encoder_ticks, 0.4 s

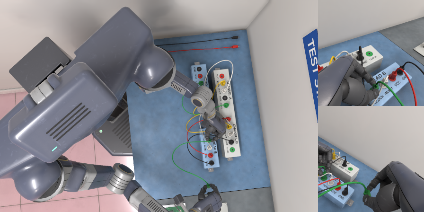R joints -25 39 13 75 39 -87 -37, 508 88 995, -15 34 -93, 46 85 24, 1, tips 16 35 124, 16 58 126, 7 45 65, -10 43 57, -21 41 52. L joints -27 -27 42 115 39 -50 30, 399 242 889, 29 -59 -76, -85 -53 9, 1, tips 15 -35 125, 17 -57 126, 7 -45 63, -11 -43 56, -22 -42 51. Torso joints 645. Base. Camera 221 96 2012, -8 8 -99, 70 71 0
1768,2489,2195,2907,2496,1052,1622,1,16,35,124,16,58,126,7,45,65,-10,43,57,-21,41,52,1741,1743,2523,3359,2493,1483,2390,1,15,-35,125,17,-57,126,7,-45,63,-11,-43,56,-22,-42,51,645,0,0,2048

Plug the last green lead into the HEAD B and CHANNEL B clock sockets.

1769,2491,2194,2904,2495,1053,1622,1,17,41,122,17,51,124,7,45,65,-10,43,57,-21,41,52,1743,1738,2509,3332,2497,1511,2378,0,19,-73,105,24,-18,103,7,-45,64,-11,-43,57,-21,-42,52,645,0,0,2048
